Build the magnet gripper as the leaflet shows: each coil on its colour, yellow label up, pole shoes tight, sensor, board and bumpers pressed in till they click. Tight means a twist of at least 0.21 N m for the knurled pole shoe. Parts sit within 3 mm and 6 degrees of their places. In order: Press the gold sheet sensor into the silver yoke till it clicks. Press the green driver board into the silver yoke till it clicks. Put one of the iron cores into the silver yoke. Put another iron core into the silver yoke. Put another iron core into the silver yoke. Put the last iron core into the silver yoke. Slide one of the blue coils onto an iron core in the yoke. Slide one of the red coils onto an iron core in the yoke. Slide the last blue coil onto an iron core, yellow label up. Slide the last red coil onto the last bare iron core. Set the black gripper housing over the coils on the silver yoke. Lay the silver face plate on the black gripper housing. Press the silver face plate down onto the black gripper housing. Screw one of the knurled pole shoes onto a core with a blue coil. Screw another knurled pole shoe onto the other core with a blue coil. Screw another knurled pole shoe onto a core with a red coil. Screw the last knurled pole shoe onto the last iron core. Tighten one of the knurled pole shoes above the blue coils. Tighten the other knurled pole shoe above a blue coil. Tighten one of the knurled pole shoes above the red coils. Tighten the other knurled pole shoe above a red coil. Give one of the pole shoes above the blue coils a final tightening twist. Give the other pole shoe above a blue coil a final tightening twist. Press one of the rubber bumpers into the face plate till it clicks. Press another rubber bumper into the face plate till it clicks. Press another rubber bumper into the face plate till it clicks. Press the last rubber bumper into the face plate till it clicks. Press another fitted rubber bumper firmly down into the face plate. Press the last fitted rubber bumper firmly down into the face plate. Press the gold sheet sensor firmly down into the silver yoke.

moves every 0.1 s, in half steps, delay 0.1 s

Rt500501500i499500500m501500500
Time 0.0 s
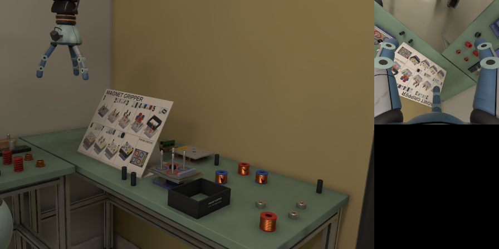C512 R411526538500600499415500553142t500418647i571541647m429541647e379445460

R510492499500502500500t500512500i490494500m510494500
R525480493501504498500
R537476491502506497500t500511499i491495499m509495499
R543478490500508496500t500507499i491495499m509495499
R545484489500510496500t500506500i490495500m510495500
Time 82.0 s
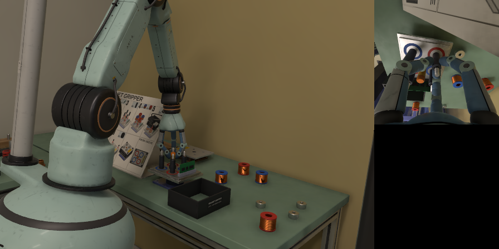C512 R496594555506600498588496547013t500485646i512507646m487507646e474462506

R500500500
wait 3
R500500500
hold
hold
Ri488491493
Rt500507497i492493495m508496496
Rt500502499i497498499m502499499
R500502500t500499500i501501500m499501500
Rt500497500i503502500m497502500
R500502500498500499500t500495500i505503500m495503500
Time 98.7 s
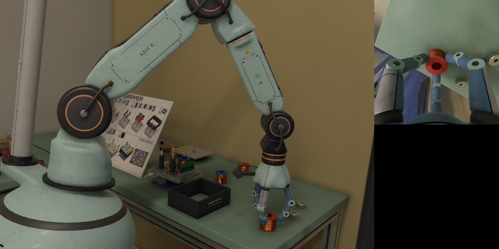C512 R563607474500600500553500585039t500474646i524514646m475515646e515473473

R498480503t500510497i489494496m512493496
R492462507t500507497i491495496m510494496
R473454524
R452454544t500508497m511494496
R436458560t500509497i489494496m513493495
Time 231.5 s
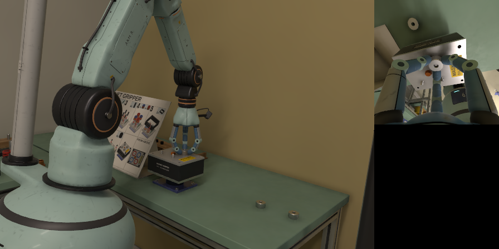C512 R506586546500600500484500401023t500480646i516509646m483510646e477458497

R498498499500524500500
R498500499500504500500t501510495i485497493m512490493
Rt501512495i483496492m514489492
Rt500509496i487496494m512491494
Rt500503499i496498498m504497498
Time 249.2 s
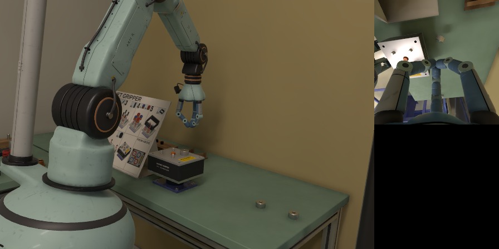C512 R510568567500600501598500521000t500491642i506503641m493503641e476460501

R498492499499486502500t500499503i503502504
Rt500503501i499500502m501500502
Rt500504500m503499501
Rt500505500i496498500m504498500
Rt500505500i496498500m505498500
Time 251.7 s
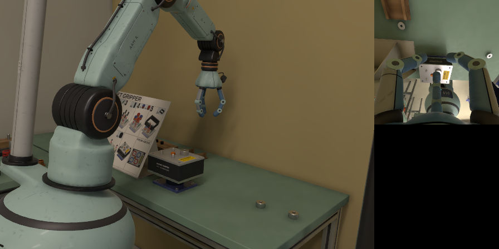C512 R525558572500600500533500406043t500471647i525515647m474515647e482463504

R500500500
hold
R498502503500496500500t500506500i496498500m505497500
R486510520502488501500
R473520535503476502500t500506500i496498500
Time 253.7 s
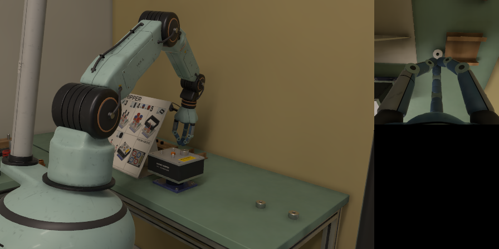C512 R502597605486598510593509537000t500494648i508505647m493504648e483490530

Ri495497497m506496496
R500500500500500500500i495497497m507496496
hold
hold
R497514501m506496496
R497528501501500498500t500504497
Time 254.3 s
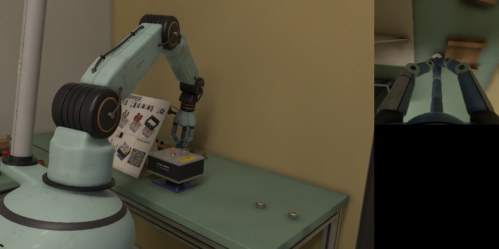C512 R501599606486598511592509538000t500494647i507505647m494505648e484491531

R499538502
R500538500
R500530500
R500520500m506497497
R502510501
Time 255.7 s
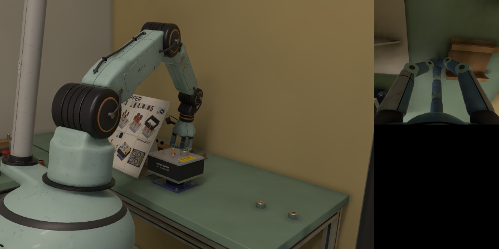C512 R501609606487599511592508538000t500494647i507504647m493504647e484496534

R501502498i496498497m505498497
R508504491
R514502483t500503498
R518502476
R522502469m504498498
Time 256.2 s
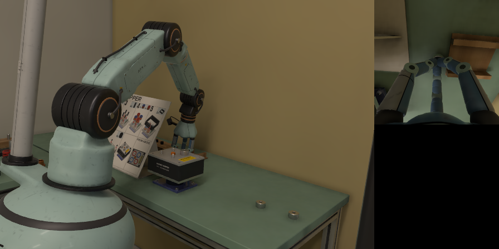C512 R503609604487598511592508538000t500494647i507505646m494505646e485495533

R524502465t500503498
R523502467t500507496i491495495m509495495
R523500467t500512494i486492492m514492491
R522500469t500512494m515491491
R519502474i486492492
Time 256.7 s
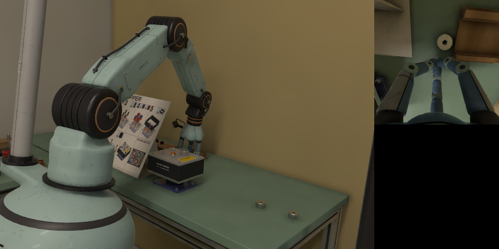C512 R510610594487598511592508538000t500495646i506504646m494505646e489491528

R515502478
R509500489t500512494
Rt500506498i494496497m507495496
Rt500503498i496498498m505497497
Ri496498498m505497497
R500498500m505497497
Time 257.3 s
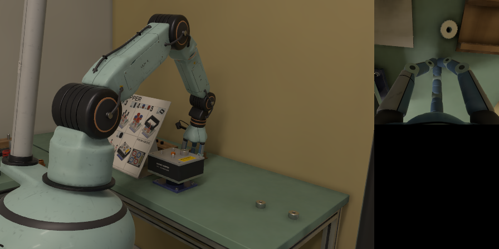C512 R512610591487598511592508538000t500494647i507505647m494505647e491490527

R500490500
R495482504
R480482528
R461490554m505497497
R452498569
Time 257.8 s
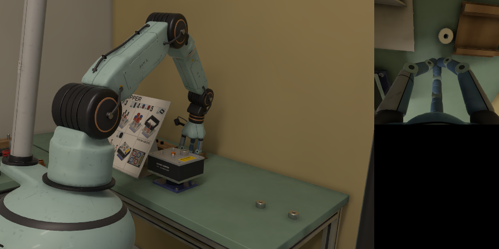C512 R508606597487599511592508538000t500494647i507505647m494505647e488490529

R454504566
R474508538
R493508512
hold
hold
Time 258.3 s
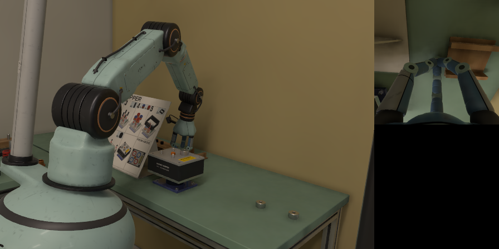C512 R502608606487599511592508538000t500494647i507505647m494505647e484495533

hold
R500502500
R500504500500502500500
R498506499
R498506499
R500504500
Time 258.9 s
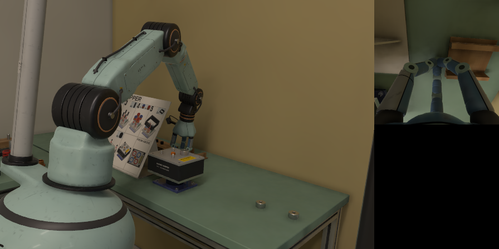C512 R502609606487599511593508537000t500494647i507505647m494505647e484496533

R500504500
R500504500m505498497
R500504500
R500500500m504498498
hold
Rt500503498
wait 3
R500504500
R500506500499498502500
R500506500
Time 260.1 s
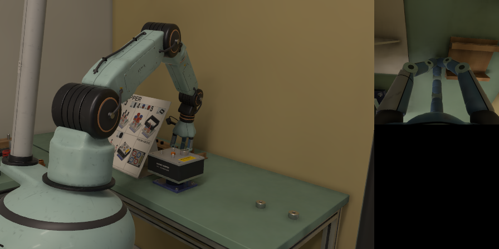C512 R502609606487599511592508537000t500493646i507504647m494505646e485496534

hold
hold
R504508493
R510510487
R515510478500500500500
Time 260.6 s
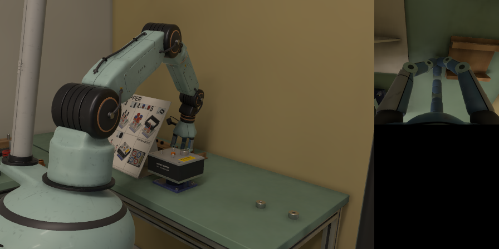C512 R502609605486598511592509538000t500493646i508504647m495504646e485496534

R519510474t500506497i493498496m505497497
R521510471t500510495i487495493m510494494
R522508469t500513494i485493491m513492492
R523508467i487494492m511493493
R523508467t500512495m511492493
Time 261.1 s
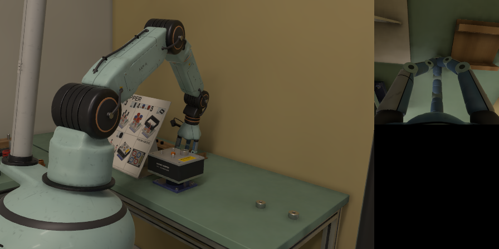C512 R508609598486598511592509538000t500494646i507503646m496505646e488493530

R519508470t500508497i492496496m506495497
R518510471m506494497
R518510476t500508497
R515510478t500509497i491495495m507493496
R508510486t500509496i489494494m509492495
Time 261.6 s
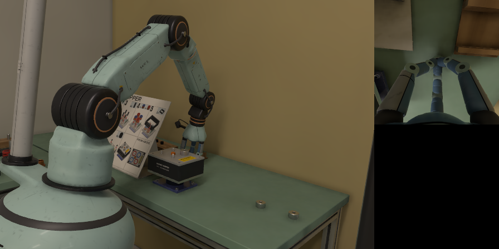C512 R512609592486598511592509538000t500495647i508504647m496505646e491490527

Rt500509495i488494493m510492494
Rt500510494i488493493m510491493
Rt500508496i491495495m507493495
R502508497t500507497i492495496m506494496
R502496497t500500498i498499497m500497498
R502482497498502499500t500486500i509506499m487504500
R500468500493514492500t500477500i517510500m480509500
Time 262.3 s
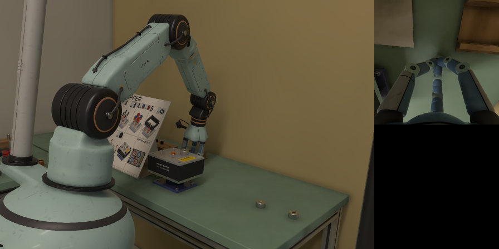C512 R512608591486598511592509538000t500493647i508504647m495505646e490489526

R499464502487526486500t500480500i517510501m481510501
R502466501484532484500t500487500
R505470498484532484500
R505482498490518490500
R503494499496506495500
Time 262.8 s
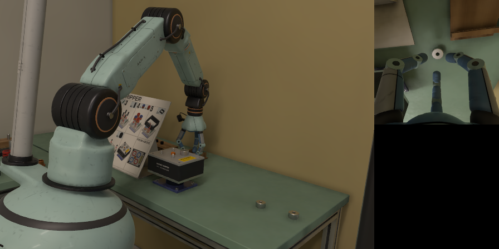C512 R513600590499600502599501516041t500471647i525514647m475514647e486485526

hold
hold
R497516505501498503500
R495532509
R497548505
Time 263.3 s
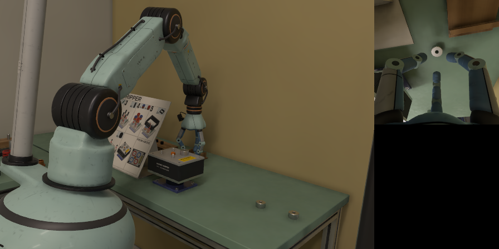C512 R513601591500600500599500514043t500471647i526515647m475515647e485486527

R499554502
R500548500
R500532500
R500516500
hold
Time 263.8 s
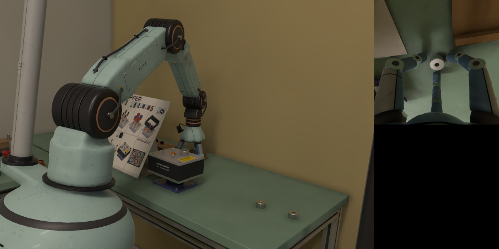C512 R513613591500600500599500514043t500471647i526515647m475515647e487493531

hold
Rt500506500i495497500m505497500
hold
Rt500506500i495497500
Rt500506500i495497500m505497500
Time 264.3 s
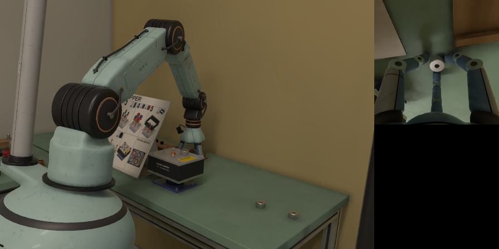C512 R513613591500600500599500514033t500476647i522512647m479513647e487494531

Rt500506500i495497500m505497500
Rt500506500i495497500m505497500
Rt500502499i498499499m501499499
Rt500506497i492496496m507495496
Rt500511495i486492493m514492493
Rt500514493i483490490m518490490
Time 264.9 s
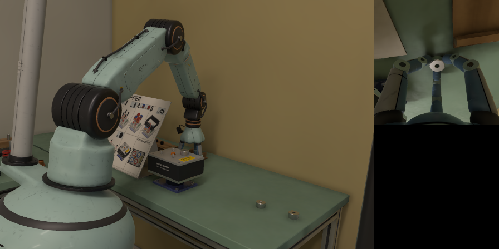C512 R513613591500600500599500514026t500480647i518511647m481511647e487494531

R500496500i483490491m517490491
R500478500
R500456500t500512494
R500434500
R501416498
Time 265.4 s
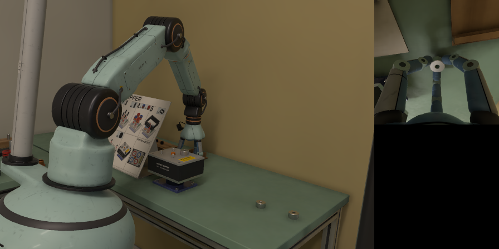C512 R513607591500600500599500514023t500482646i517510646m482510646e486488528

R506402494
R514400487
R534418469500494500500
R551442451498484499500
R543472448497462501500
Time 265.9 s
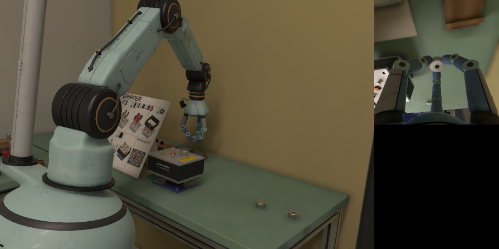C512 R518583586500600501599500517023t500482646i517510646m482510646e485476518

R524490454497442501500
R506498462500438500500
R495498468501440498500
R491498474498448499500
R490498481498456499500
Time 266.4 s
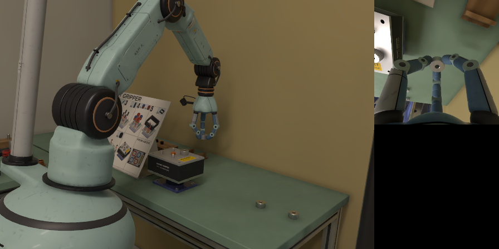C512 R522580575500600500577500564023t500482646i517510646m482510646e485470512

R488500484500458500500
R487498483500456500500i483492491
R484498479500448500500
R481498478498438499500
R480498479498434499500
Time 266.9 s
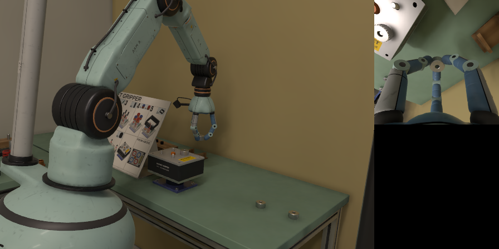C512 R518580570500600500541500591023t500482646i517510646m482510646e483466508

R479498481500432500500
R479498481500432500500
R479496481498432499500
R478498483498432499500
R479498484500432500500t500512495m518491491
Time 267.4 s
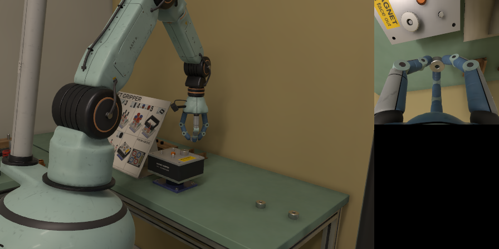C512 R513579564500600500477500597023t500482646i517510646m482510646e479463504

R479498484500432500500
R479496481500430500500
R478498483500432500500
R477498484498434499500
R478498483498432499500
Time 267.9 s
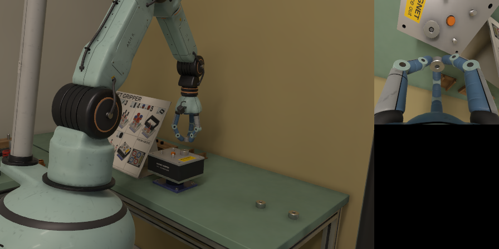C512 R507579560500600501427499569023t500482646i517510646m482511646e477460501

R478498483500432500500
R478498483500432500500
R476498482500432500500
R473498483500430500500
R473496483498430499500
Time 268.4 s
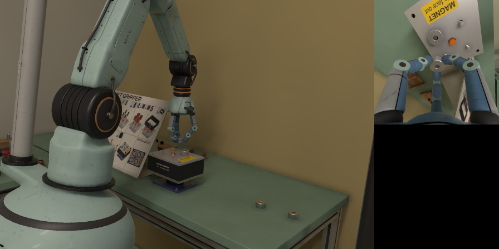C512 R500579555500600500400500504023t500482646i517510646m482511646e473456497

R474498481498432499500
R472500480500432500500
R469502478500432500500
R466504474500434500500
R466510474500440500500
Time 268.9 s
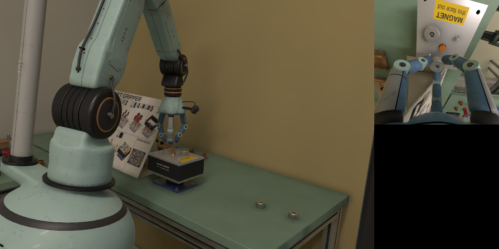C512 R493579550500600500415500447023t500482646i517510646m482511646e470454493

R467516477500448500500
R480512486500470500500
hold
hold
hold
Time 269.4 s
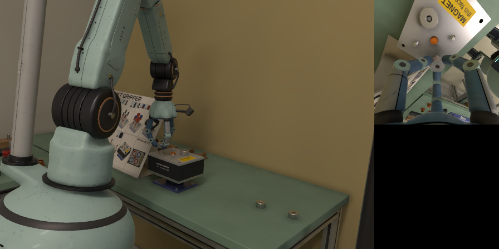C512 R487581545500600500440500420023t500482646i517510646m482511646e468453491

R500502500
R502504501501500498500
R503508502
R502508501
R500508500
